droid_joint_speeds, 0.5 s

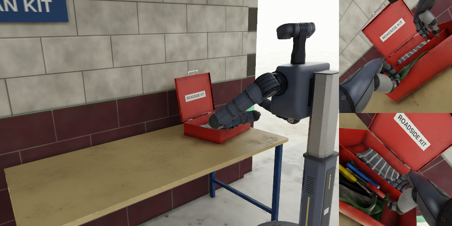R joints 24 10 -17 97 12 -71 4, 617 -140 121, 17 1 -99, 95 27 16, 44, tips 15 17 124, 21 76 125, 4 76 125, -12 77 122, -27 79 109. L joints 47 25 -95 116 -20 -98 96, 477 41 105, 48 5 -88, -87 -9 -48, 0, tips 16 -45 122, 20 -58 125, 4 -56 124, -13 -53 122, -28 -54 109. Torso joints 782. Base. Camera -775 1375 697, 80 -54 -25, -56 -82 -4

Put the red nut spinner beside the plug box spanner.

[0.11, 0.02, -0.09, -0.12, 0.01, -0.08, 0.19, 0.55, 0.000, 0.000, 0.000, 0.000, 0.000, 0.000, 0.000, 0.000, 0.000, 0.000, 0.000, 0.000, 0.000, 0.000, 0.000, 0.00, 0.00, 0.00, 0.00, 0.00, 0.00, 0.00, 1.00, 0.000, 0.000, 0.000, 0.000, 0.000, 0.000, 0.000, 0.000, 0.000, 0.000, 0.000, 0.000, 0.000, 0.000, 0.000, 0.000, 0.000, 0.000, 0.000]
